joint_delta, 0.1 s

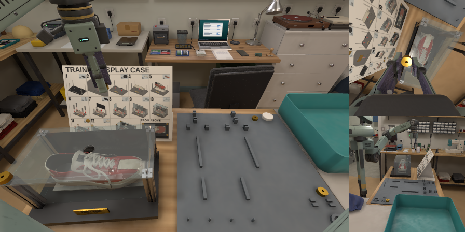R joints -48 121 65 91 56 110 -138, 660 -55 311, 0 -1 -100, -99 13 0, 24. Torso joints 617. Base. Head -29 41. Camera 230 -40 534, 66 -36 -66, -48 -88 0

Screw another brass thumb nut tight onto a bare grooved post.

R460503518473512506480490 B500500500
